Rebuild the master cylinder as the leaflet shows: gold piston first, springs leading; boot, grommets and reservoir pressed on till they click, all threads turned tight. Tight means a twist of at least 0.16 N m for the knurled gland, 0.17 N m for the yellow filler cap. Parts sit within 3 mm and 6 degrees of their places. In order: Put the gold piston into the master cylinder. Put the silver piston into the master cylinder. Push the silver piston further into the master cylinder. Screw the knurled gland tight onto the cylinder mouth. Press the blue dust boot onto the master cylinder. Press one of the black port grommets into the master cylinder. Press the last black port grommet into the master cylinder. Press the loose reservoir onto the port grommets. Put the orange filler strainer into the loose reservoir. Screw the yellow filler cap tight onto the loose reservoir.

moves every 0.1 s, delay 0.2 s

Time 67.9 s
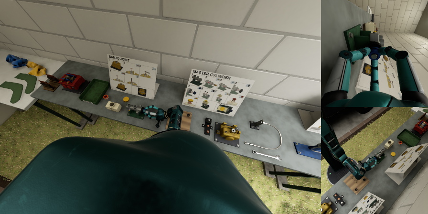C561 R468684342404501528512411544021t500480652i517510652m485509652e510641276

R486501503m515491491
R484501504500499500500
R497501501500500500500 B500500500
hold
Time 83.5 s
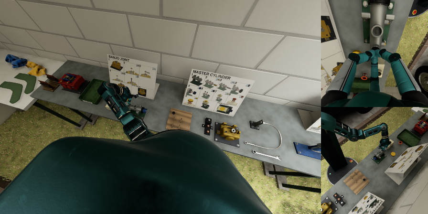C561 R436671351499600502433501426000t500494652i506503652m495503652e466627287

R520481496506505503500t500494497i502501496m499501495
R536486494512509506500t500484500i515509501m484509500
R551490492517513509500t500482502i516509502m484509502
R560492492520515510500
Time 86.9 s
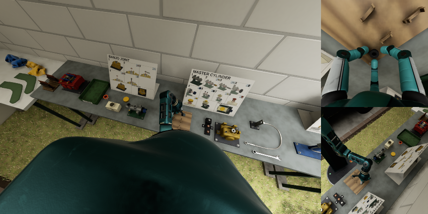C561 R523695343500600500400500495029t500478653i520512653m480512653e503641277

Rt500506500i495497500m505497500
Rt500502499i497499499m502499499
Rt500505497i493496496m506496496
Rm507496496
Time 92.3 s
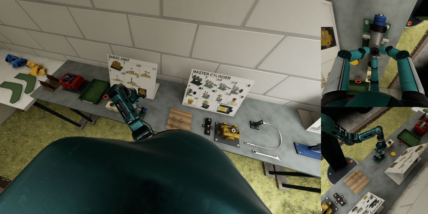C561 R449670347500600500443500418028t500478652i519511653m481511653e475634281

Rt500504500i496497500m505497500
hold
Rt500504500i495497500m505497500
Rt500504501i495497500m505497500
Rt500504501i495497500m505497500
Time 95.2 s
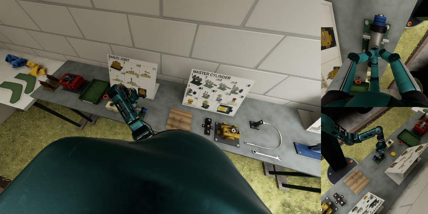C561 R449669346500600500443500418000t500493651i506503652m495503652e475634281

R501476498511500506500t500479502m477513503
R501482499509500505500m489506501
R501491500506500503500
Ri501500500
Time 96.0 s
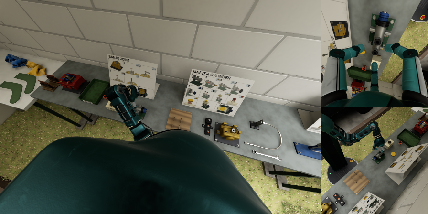C561 R449657346492598517443509418056t500464652i532518652m468518652e477637277

B500500491
R500500500 B500500483
B500500475
R501500500 B500500468
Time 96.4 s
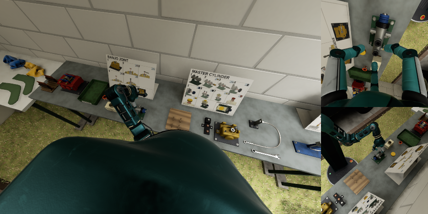C561 R449657346492598517443509419054t500465652i531518652m469518652e477637277

B500500460
B500500454
R501500500 B500500447
B500500442
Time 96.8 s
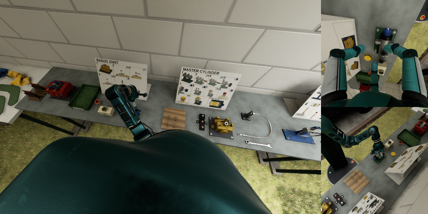C561 R449657346492598517443509419054t500465652i531518652m470518652e477637277

R501500500500501500500 B500500436
B500500432
B500500427
B500500423
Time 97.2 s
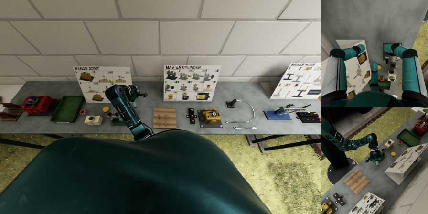C561 R450657346492598517442509419054t500465652i530518652m470518652e476637277

B500500420
B500500418
B500500416
B500500415
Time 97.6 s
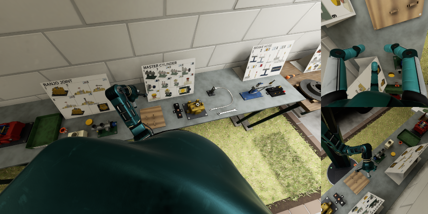C561 R450657346492598517442509419054t500465652i530518652m470518652e477637277

B500500415
B500500415
B500500416
B500500418
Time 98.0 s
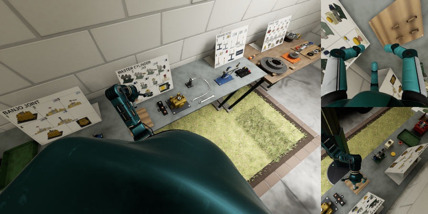C561 R450657346492598516442509419054t500465652i530518652m470518652e477637277

B500500421
B500500424
B500500428
B500500433
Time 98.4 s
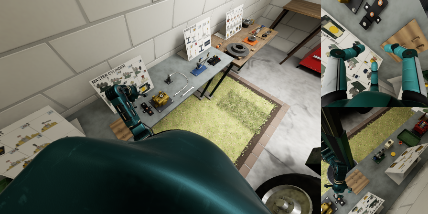C561 R450657346492598516442509419054t500465652i530518652m470518652e477637277

B500500438
B500500444
B500500449
B500500456
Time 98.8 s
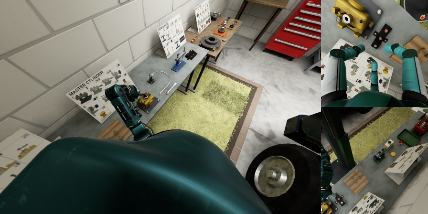C561 R450657346492598517442509419054t500465652i530518652m470518652e477637277

B500500463
R499500500 B500500470
B500500477
B500500485
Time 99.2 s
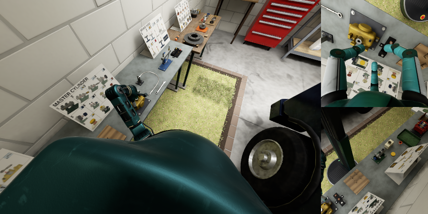C561 R450657346492598517442509419054t500465652i530518652m470518652e477637277

R499499500500499500500 B500500493
B498500498
B493500501
R500500499 B486500501
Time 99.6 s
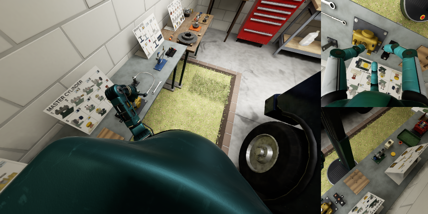C561 R449657346492598516443509418054t500465652i530518652m470518652e477637277

B478500501
B471500500
B465500500
B460500500
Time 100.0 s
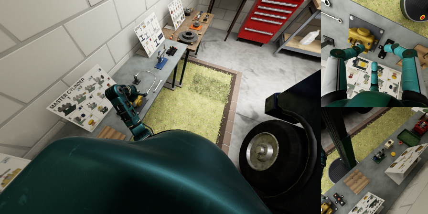C561 R449657346492598516443509418054t500465652i530518652m470518652e477637277

B454500500
B448500500
B443500500
B439500500
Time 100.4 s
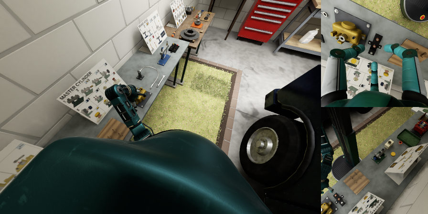C561 R449657346492598516443509418054t500465652i530518652m470518652e478637279

B436500500
B433500500
B430500500
B428500500
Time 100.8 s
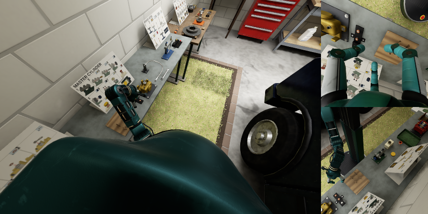C561 R449657346492598516443509418054t500465652i530518652m470518652e477637277

B426500500
B426500499
B426500499
B427500500
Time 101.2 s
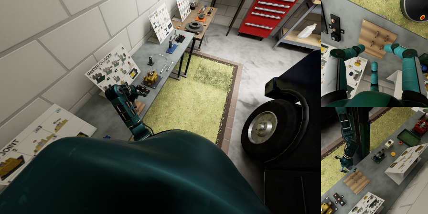C561 R449657346492598516443509418054t500465652i530518652m470518652e477637277

B428500500
B431500500
B433500500
B436500500
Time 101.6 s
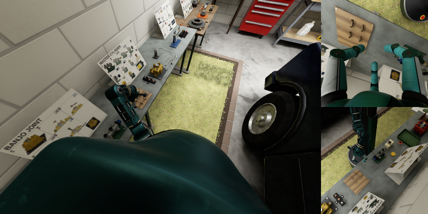C561 R449657346492598517443509418054t500465652i530518652m470518652e477637278

B440500500
B445500500
B450500500
B456500500
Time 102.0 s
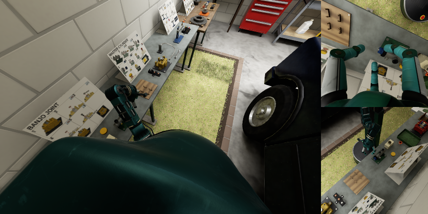C561 R449657347492598517443509419054t500465652i530518652m470518652e477637278

B461500500
B467500500
B474500500
B481500500
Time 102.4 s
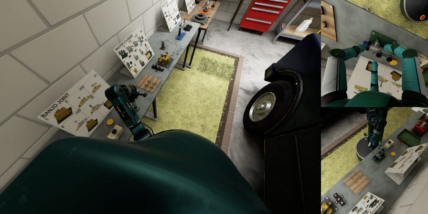C561 R449657346492598517443509419054t500465652i530518652m470518652e477637278

B487500500
hold
hold
hold
